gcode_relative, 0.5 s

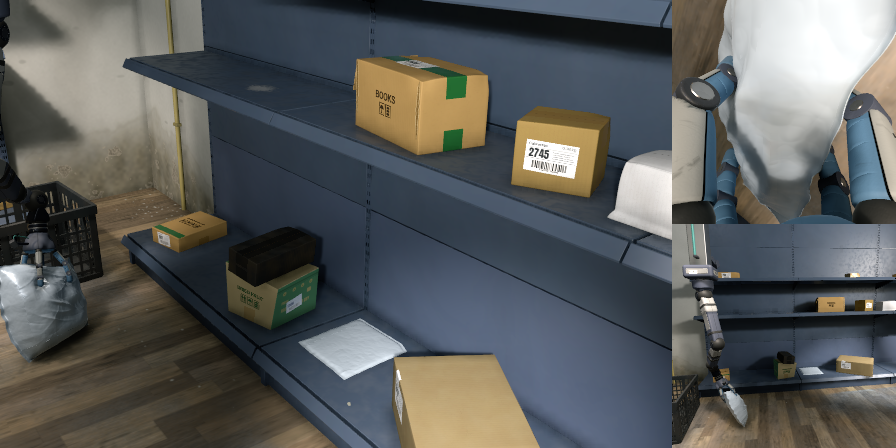R 9 -113 198, -17 -43 -88, 23 86 -46, 80, tips 0 -56 154, 39 13 153, 4 40 154, -81 0 147. Base. Camera -408 -2281 1217, 54 75 -38, 82 -58 1

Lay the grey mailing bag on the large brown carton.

G91 G1 X0.1 Y0.2 Z9.1 A0.0 B0.0 C0.0 S63.4
M100 (thumb) 0.0 2.7 -0.5
